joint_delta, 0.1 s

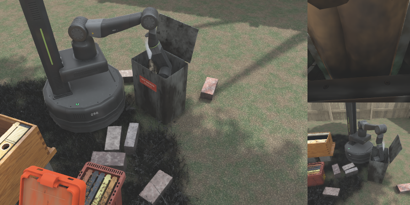R joints 28 87 69 11 44 141, 436 -236 161, -23 27 -94, 0 -96 -27, 101. Torso joints 71. Camera -117 -1586 1471, 27 67 -69, 92 -40 -2

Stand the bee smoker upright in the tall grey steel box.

R506502495497504497509
